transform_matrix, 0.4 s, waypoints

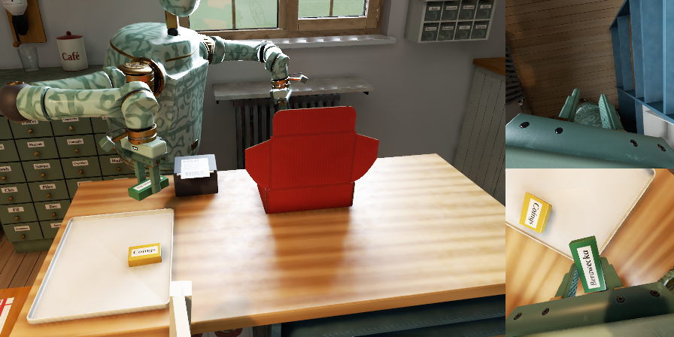R 257 -489 104, 0 -1 -100, -93 36 -1, 39. L 456 213 47, 19 1 -98, 4 -100 0, 36. Base. Camera 750 -1261 593, -25 85 -45, 96 28 -2
right matrix: -0.356 -0.934 0.002 0.257 -0.934 0.356 -0.012 -0.489 0.010 -0.006 -1.000 0.104; gripper: 0.039
left matrix: 0.981 0.038 0.192 0.456 0.037 -0.999 0.011 0.213 0.192 -0.004 -0.981 0.047; gripper: 0.036
base: 0.000 0.000 0.000

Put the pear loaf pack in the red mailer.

right matrix: 0.084 -0.996 0.008 0.362 -0.996 -0.084 -0.007 -0.392 0.007 -0.008 -1.000 0.114; gripper: 0.037
left matrix: 0.981 0.038 0.192 0.456 0.037 -0.999 0.010 0.213 0.192 -0.003 -0.981 0.047
